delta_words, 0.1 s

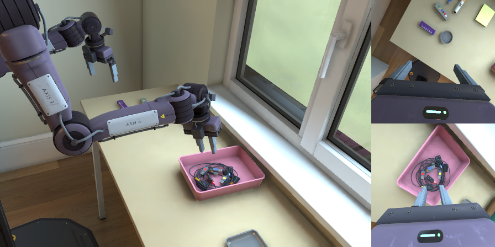R 120 679 861, 29 96 3, 88 -26 -41, 32. L -277 607 1193, 14 99 7, 84 -8 -54, 110. Base. Camera 822, 4 56 83, 100 -7 0

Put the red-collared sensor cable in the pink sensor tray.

R left 46 up 13 away 11 tipaway 1 tipright 2 L right 0 B500500500
